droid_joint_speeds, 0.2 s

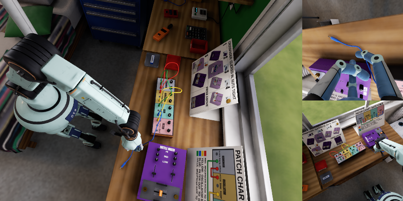R joints 13 28 99 -17 42 -53, 492 -177 953, 4 -24 -97, 61 78 -17, 26, tips 0 28 102, 15 9 147, -15 9 147. Torso joints 280. Base. Camera 555 -274 1759, -1 43 -90, 98 17 6

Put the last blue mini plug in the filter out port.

[0.12, 0.53, -0.64, -0.19, 0.83, -0.57, 0.82, 0.000, 0.000, 0.000, 0.000, 0.000, 0.000, 0.000, 0.000, 0.000, 0.000, 0.000, 0.000, 0.00]
